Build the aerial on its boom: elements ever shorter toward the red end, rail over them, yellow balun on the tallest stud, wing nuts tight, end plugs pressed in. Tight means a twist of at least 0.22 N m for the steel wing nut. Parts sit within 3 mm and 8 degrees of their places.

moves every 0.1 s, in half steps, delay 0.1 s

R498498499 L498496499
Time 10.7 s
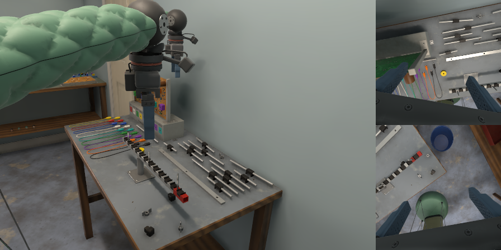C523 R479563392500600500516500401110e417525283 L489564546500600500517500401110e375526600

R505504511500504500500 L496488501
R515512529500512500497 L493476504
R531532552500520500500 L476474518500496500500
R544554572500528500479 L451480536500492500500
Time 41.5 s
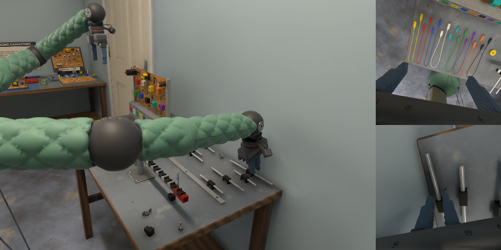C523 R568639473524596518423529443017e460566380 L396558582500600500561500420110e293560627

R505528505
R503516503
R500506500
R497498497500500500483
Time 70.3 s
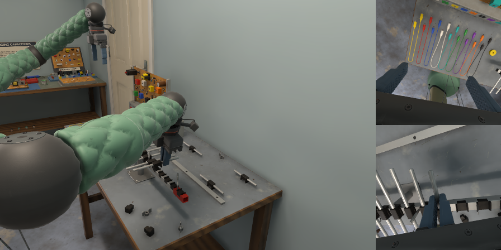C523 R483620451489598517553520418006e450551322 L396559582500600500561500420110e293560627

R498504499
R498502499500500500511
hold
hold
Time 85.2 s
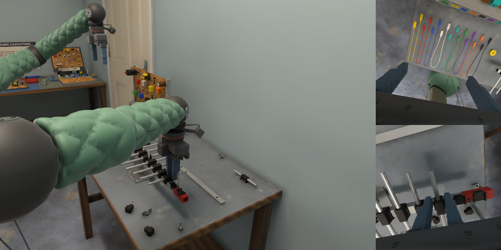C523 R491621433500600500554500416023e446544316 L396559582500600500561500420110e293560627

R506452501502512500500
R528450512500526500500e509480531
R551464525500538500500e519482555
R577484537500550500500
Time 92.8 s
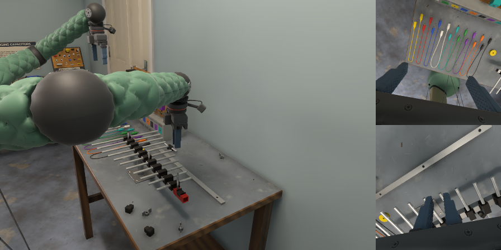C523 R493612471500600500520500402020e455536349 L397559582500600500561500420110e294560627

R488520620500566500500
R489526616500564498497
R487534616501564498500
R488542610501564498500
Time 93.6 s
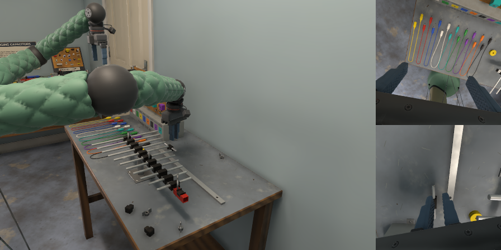C523 R489631520499600500431499427017e456543399 L396559582500600500561500420110e294559627

R497542513502526500500
R500520500
R499504496500504500500
hold
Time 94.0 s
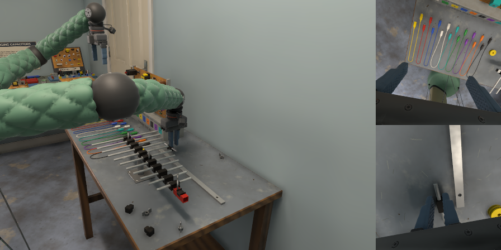C523 R488639524500600500420500440017e455549405 L397558582500600500561500420110e294559627

hold
R500514498
R501530498
R501528496
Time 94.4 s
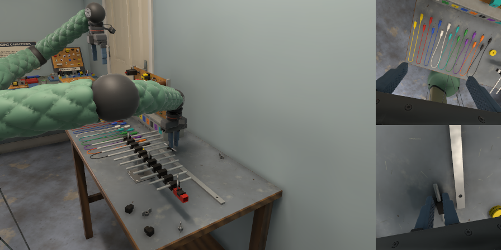C523 R488641524500600500420499440017e455549406 L396559582500600500561500420110e294559627

R500516498
R498506499
R498500499501500498483
R497498497
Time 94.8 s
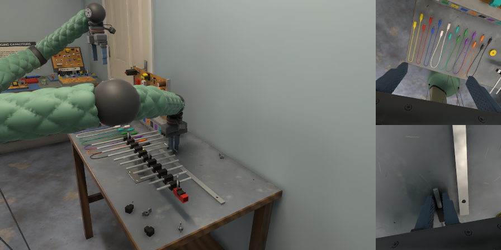C523 R489645524500600500420500440017e455552406 L396559582500600500561500420110e294559627

R497498497500500500500
hold
R501494496
R508474484
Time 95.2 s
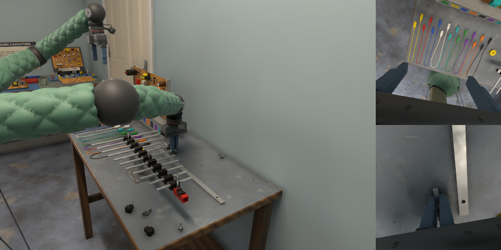C523 R489645523500600500420500440006e455552406 L396559582500600500561500420110e294559627

R518450465
R530438437
R541436414500498500500e508470440
R544440401500492502500
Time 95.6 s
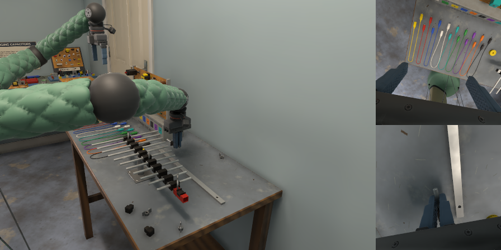C523 R494636514500600500420500440006e456547398 L396559582500600500561500420110e294559627

R540442400500482500500
R531444398500464500500
R525440397498448500500
R516438395498444500500e497482418
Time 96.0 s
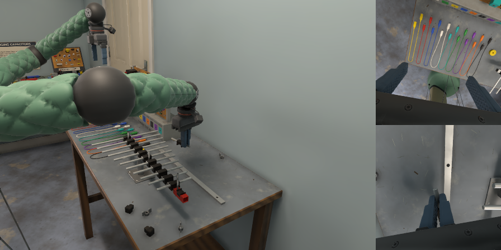C523 R502623492500600501434501425006e458540378 L396559582500600500561500420110e294559627

R507434393500442500500e491476414
R496436392500442500500
R491442393498442500500
R490448391498442500500
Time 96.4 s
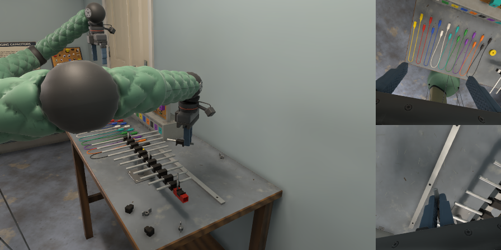C523 R503610469501600501472501404006e455534355 L396558582500600500561500420110e293560627

R489458387499442502500
R494470380500442502500e477506405
R498480383500442500500e474508410
R506490381500442500500e473518416
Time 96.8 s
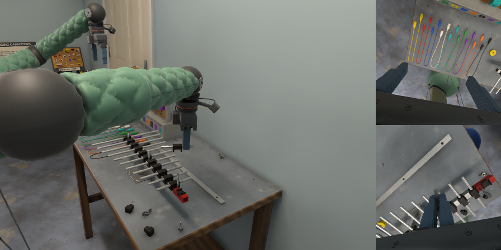C523 R501602443500600501517501401006e449533331 L397558582500600500561500420110e293560627

R512502386498446500500e476526428
R513512408498458500500e480524443
R512520431500470500500
R508542463500484500500
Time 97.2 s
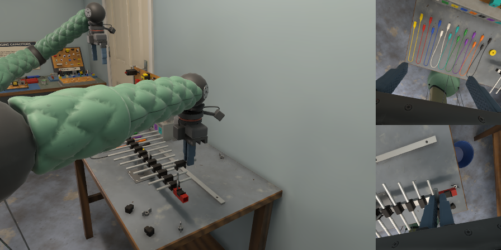C523 R504604422500600500551500414006e442536312 L396558582500600500561500420110e293560627

R501562487
R498562499
R498542500
R498520499
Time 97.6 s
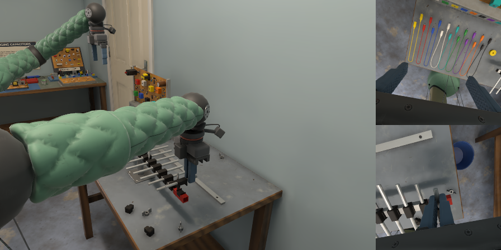C523 R504616419500600500555500416006e442543309 L397559582500600500561500420110e293560627

hold
hold
hold
R500510498e507502513
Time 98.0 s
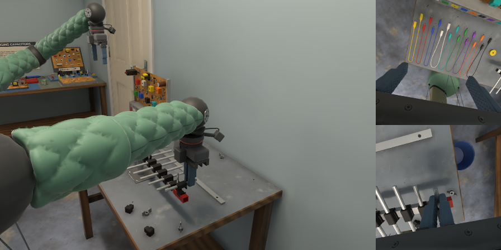C523 R504618419500600500554500416006e442544309 L396558582500600500561500420110e293560627

R498522499
R498520499
R498512499
R499504496
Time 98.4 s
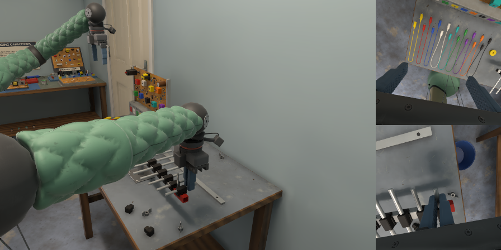C523 R504622419500600500554500416006e443545310 L397559582500600500561500420110e293560627

R499500496500500500511
R498498499
hold
hold
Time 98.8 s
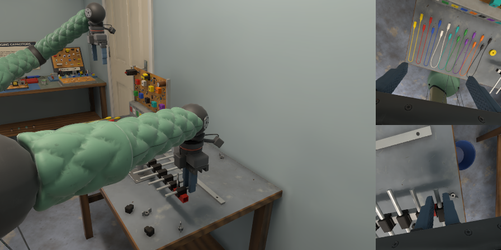C523 R504622419500600500554500416017e443545310 L396559582500600500561500420110e293560627

R500492498500502500500
R500466498500510500500
R499434502500520500500
R498410519500536500500e504460526
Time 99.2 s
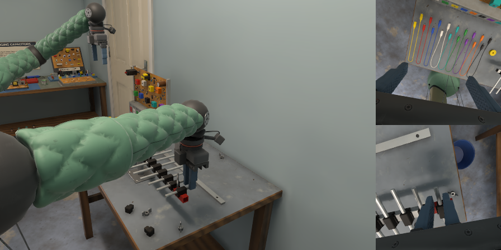C523 R504618419500600500550500413017e443544310 L397559582500600500561500420110e293560627

R498408542500552500504e511452545
R501434574500558500500e526466574
R503474598500558500509e535480594
R504518608500560500500e540498608
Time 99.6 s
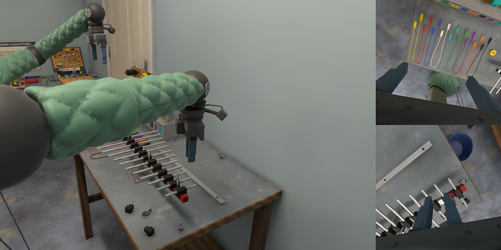C523 R505602432500600500513500401026e444535318 L396558582500600500561500421110e293560627

R503542606500564500503e538510606
R501562605502566500500e539524610
R501570597501564498500e534532605
R499582589500564498500e529540602
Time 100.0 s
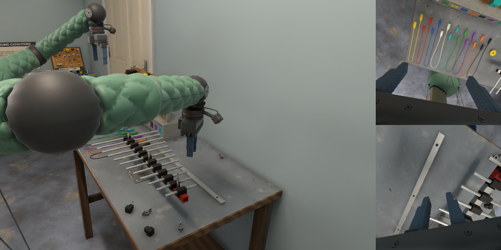C523 R506613455499600500466500406029e452535339 L397559582500600500561500420110e293559627

R499590582500564498500e527548603
R500592568502562500500e521550586
R502586549502554500500
R500568527501540498500
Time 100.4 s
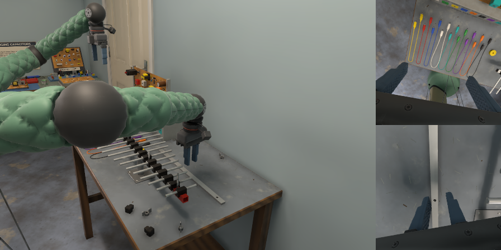C523 R506633472499600499427499432029e457542358 L397559582500600500561500420110e293559627

R498544511501528498500
R498522500
hold
R498496499500500500500
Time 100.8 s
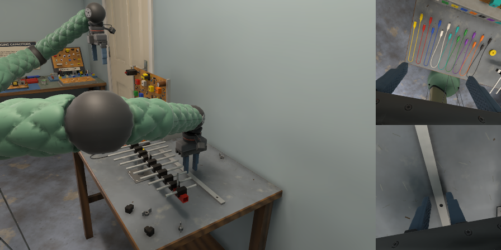C523 R507642475500600500416500445029e459548363 L396558582500600500561500420110e293559627

hold
R500500498
R499512496
R497524497
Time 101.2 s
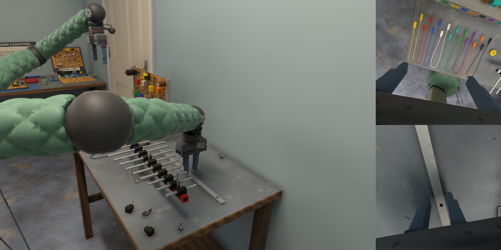C523 R507642475500600500416500445029e459548364 L396559582500600500561500420110e293559627

R498522499
R498516499
R498506499
R498500499500502500471
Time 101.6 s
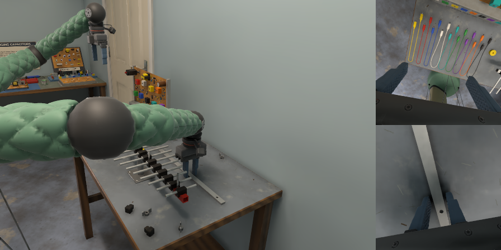C523 R506647475500600500416500445029e459551364 L397559582500600500561500420110e293559627

hold
hold
hold
R500492498
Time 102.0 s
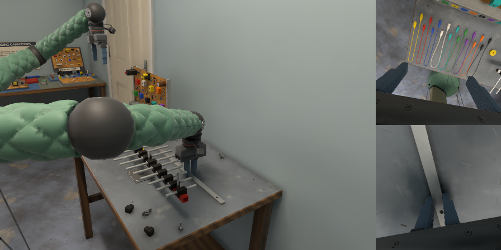C523 R506647475500600500416499446017e459551364 L396559582500600500561500420110e293559627

R500464498
R500430498
R497398497e492452502
R497380497
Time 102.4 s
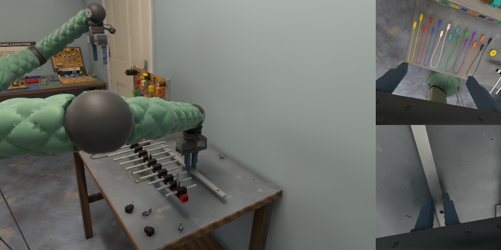C523 R506638475500600500416500446017e459548363 L397559582500600500561500420110e293559627

R495380495
R487390491
R463408474
R436426456e482456451
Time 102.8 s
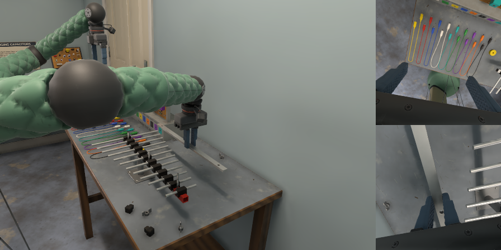C523 R504613474500600500416500446017e456535360 L396559582500600500561500420110e293559627

R413448439e480462433
R399468432e478472427
R400488434e481488430
R412504441e484496442
